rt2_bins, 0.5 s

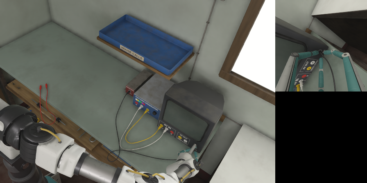R 625 -614 46, 85 0 -53, -53 0 -85, 22, tips 0 -17 200, 15 9 199, -15 9 199. Base. Camera -183 -690 1283, 58 34 -74, 57 -81 8

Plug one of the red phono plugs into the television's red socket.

0 128 127 129 128 128 128 222 128 128 128 128 128 128 128 128 128 128 128 128
